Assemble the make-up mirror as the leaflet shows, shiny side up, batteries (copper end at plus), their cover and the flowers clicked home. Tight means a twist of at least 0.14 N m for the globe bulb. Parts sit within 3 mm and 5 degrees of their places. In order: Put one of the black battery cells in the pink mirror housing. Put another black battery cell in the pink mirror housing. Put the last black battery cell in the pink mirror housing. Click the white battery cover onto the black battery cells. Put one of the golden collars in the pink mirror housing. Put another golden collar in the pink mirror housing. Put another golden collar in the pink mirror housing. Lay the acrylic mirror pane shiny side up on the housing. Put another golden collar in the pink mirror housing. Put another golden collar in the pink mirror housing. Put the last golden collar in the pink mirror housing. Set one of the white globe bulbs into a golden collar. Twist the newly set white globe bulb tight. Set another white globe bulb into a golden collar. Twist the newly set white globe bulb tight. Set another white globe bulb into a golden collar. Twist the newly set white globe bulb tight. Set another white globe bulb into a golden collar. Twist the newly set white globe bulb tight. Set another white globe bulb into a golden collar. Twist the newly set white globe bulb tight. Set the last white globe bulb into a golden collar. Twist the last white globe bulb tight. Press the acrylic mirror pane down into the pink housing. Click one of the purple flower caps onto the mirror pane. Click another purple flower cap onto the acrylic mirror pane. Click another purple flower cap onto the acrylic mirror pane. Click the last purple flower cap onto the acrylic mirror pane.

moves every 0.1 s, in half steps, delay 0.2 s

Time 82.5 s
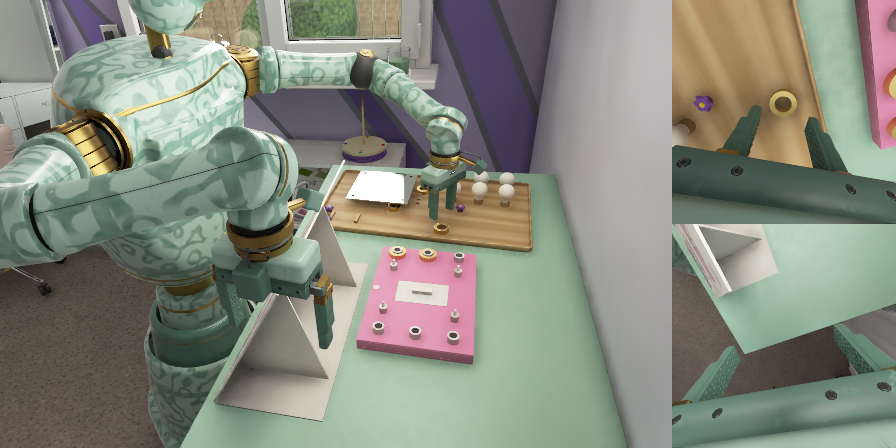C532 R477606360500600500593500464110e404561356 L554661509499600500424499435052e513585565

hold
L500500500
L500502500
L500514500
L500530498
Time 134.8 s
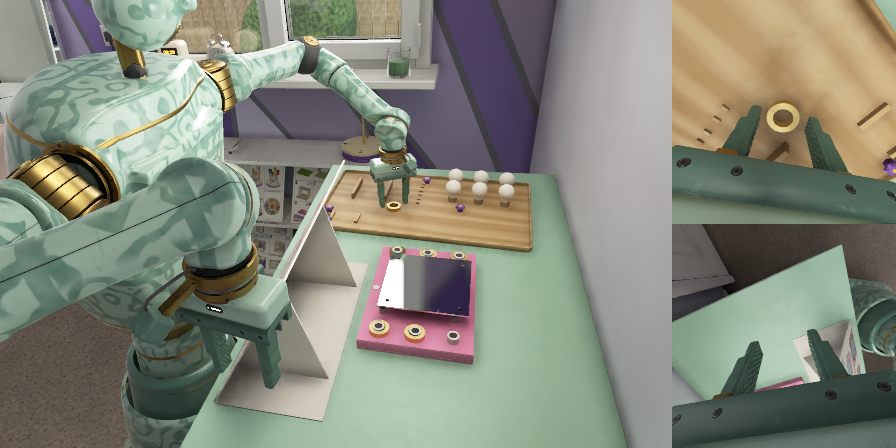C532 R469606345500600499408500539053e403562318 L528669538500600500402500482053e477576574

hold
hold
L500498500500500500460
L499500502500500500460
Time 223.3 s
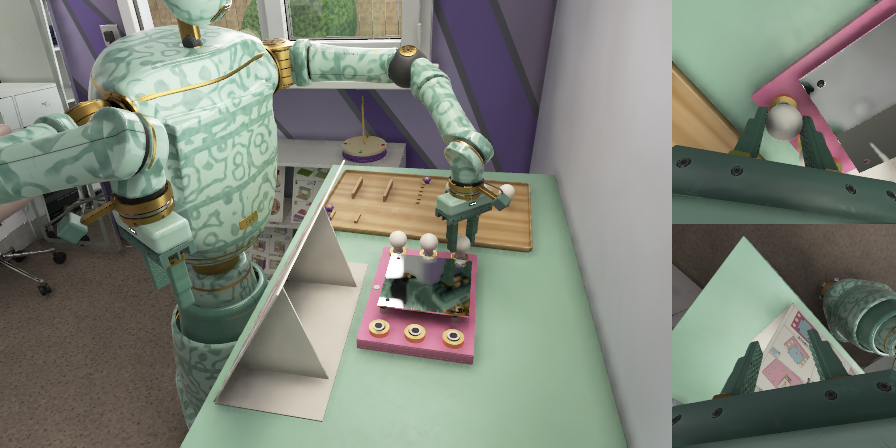C532 R438606381499600500428500570053e366561379 L557658471500600500406500465038e537577536

L498498500498610496500
L498498500498610496500
L498498500498610496500
L498498498500610496500
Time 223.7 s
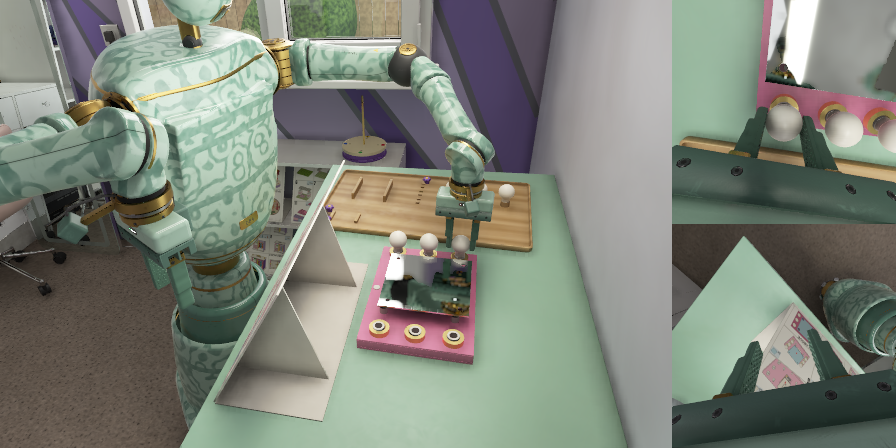C532 R438606381499600500428500570053e366561379 L557659471499600500410499543038e537576535

L498498498498610496500
L498498498498610498500
L498498498498610498500
L498498498498610498500
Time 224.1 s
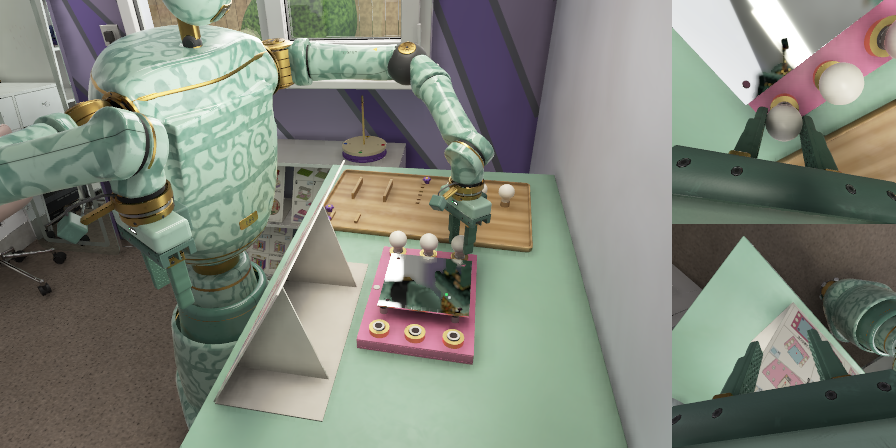C532 R438606381499600500428500570053e366561379 L557659471500600501468499595038e536575534

L498498498498608498500
L498498498498590498500
L498498498498564498500
L498498498498534500500
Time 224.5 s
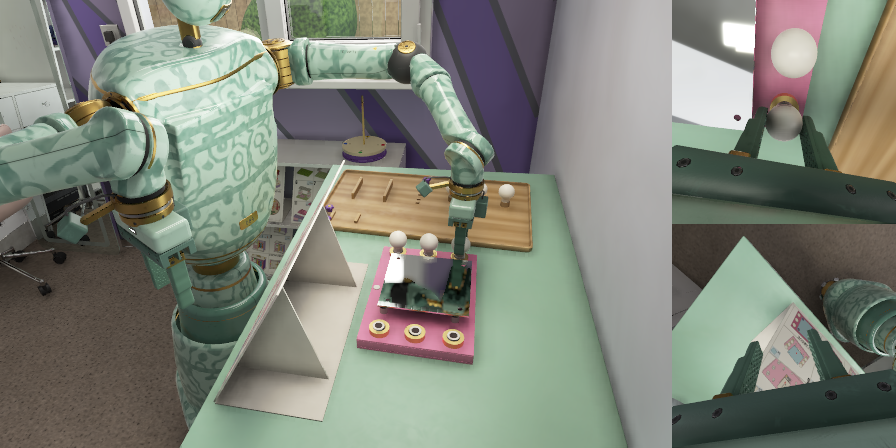C532 R438606381499600500428500570053e366561379 L557659471500600501544499590038e536574533

L498498498498512500500
L498498498498502500500
hold
L498498498498500500510
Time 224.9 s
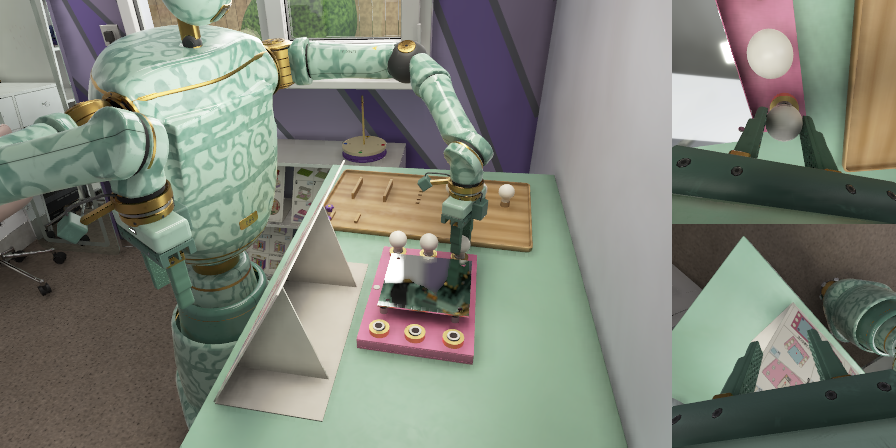C532 R438606381499600500428500570053e366561379 L557659471500600501563499578038e536573533

L498496498498498500509
L498496498498494502500
L500496500500476502500
L500498502500454500500e500494498
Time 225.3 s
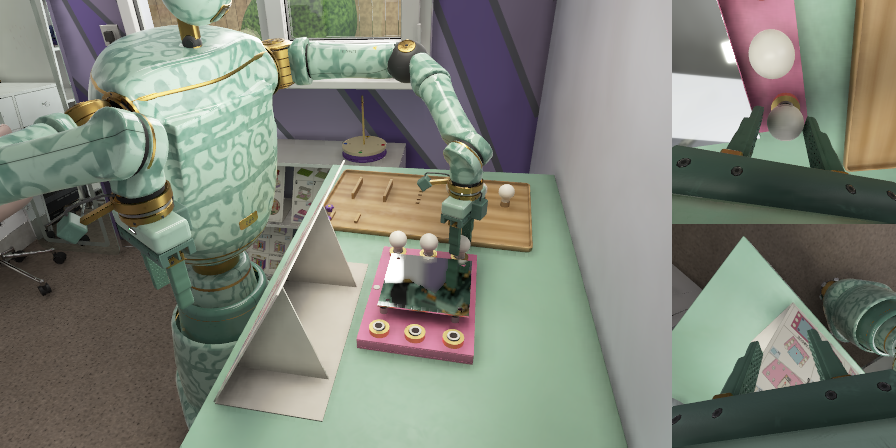C532 R438606381499600500428500570053e366561379 L557659470500600500563499578047e536573534

L500498500500426500500
L500498500500404502500
L500500500500392502500
L500500502500390502500
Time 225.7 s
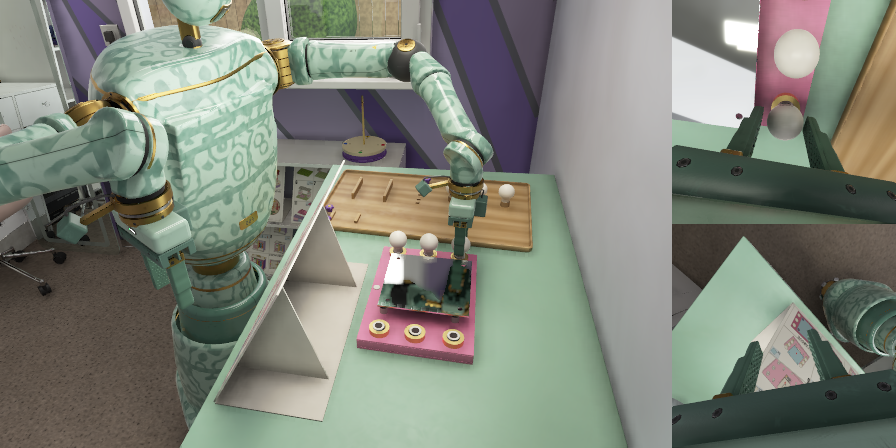C532 R438606381499600500428500570053e366562379 L557658470500600500535500594047e536573533

L500500502500390502500
L498498502500390502500
L500498500500388502500
L500500500500390502500
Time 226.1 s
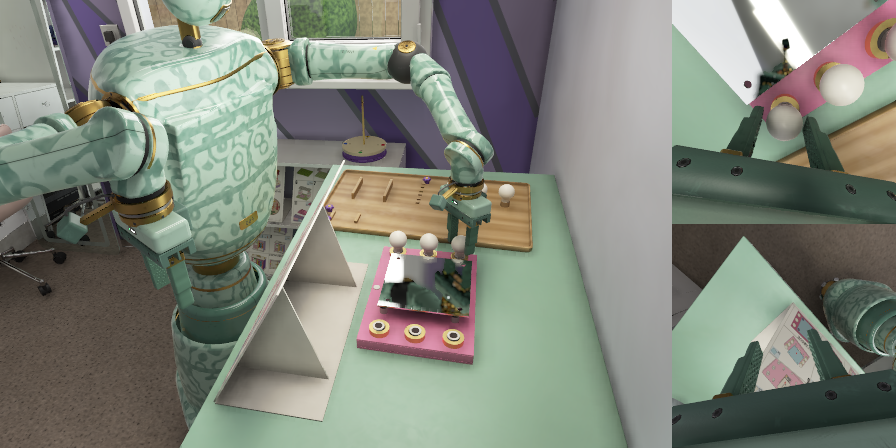C532 R438606381499600500428500570053e366562379 L557658470500600500449500586047e536574534

L500500502500390502500
L500498502500390502500
L500498500500390502500
L498500500500390502500
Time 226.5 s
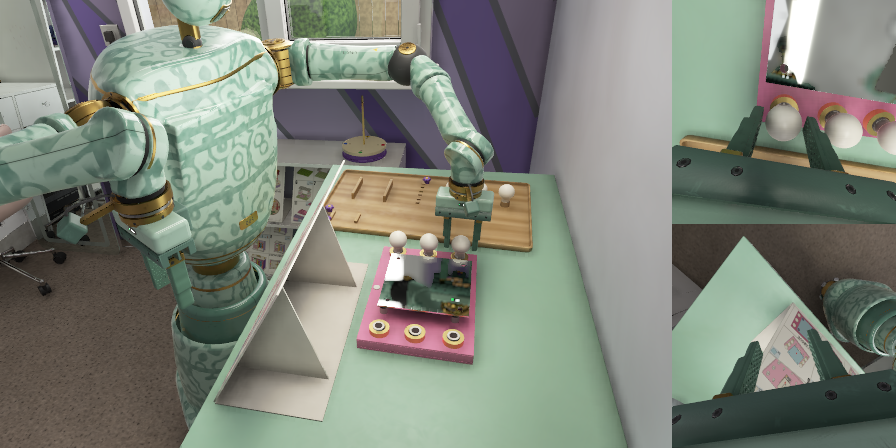C532 R438606381499600500428500570053e366562379 L557658470500600500403500523047e537575535

L498500500500388502500
L500498502500390502500
L500498502500390502500
L500498500500390502500
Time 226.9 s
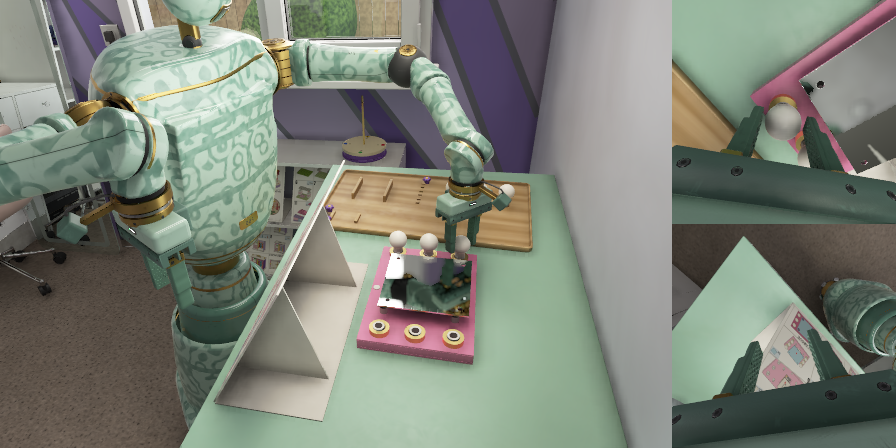C532 R438606381499600500428500570053e366562379 L557658470500600500416500445047e537577535

L498500500500390502500
L498500500500390502500
L500500502502390502500
L500498502502390502500
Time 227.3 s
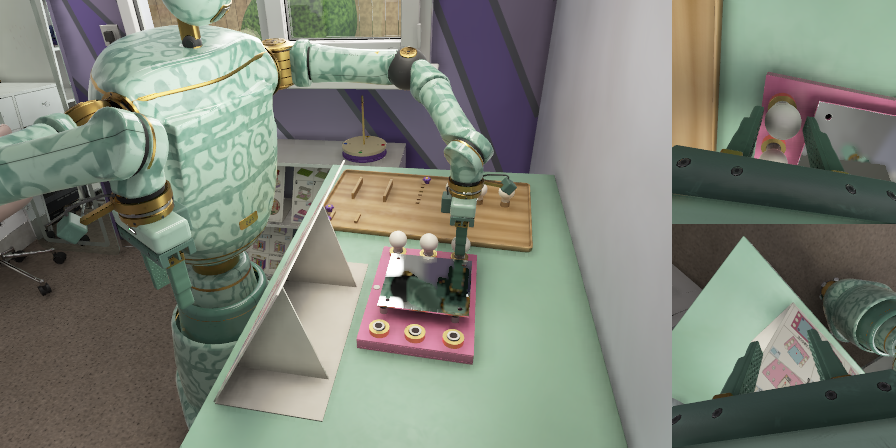C532 R438606381499600500428500570053e366562379 L557658470500600499471500404047e537578536

L500498502500390502500
L500500500500390502500
L500500502500390502500
L498498500500390502500
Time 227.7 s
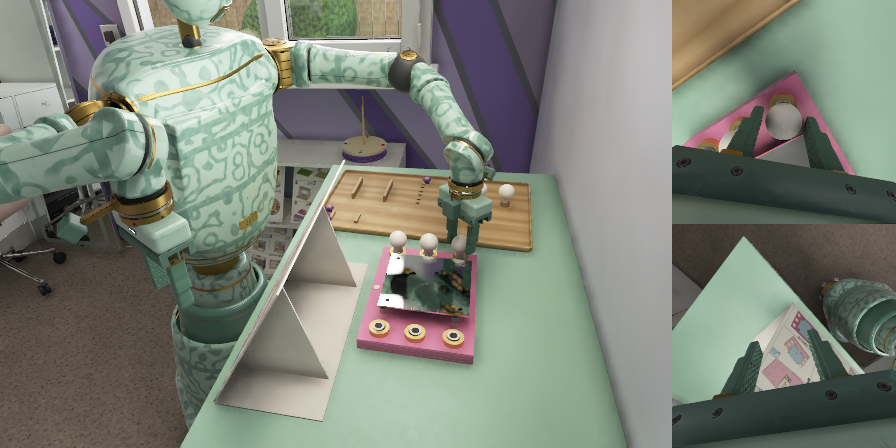C532 R438606381499600500428500570053e366562379 L557658470500600500557500418047e537580537

L498500502500390502500
L498500500500392502500
L500498500500412502500e500502500
L500498502500436502486
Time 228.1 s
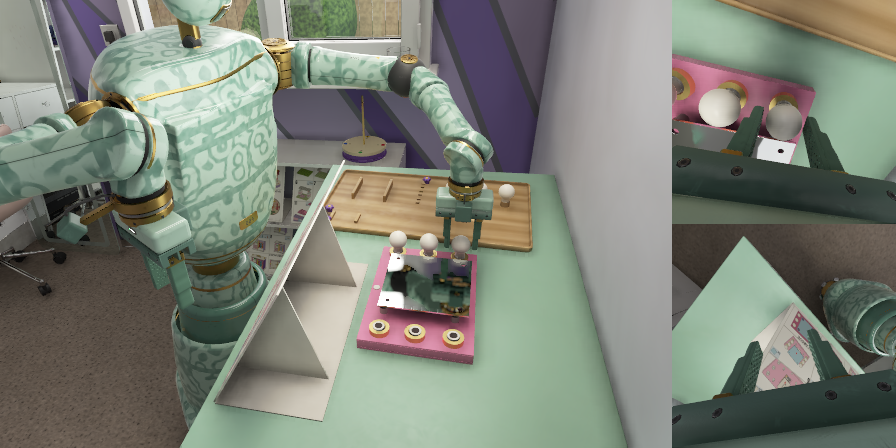C532 R438606381499600500428500570053e366562379 L557658471500600500599500484047e537583538

L500498500500466502500
L498500500500488500500
L500500500
L500500500500504500500
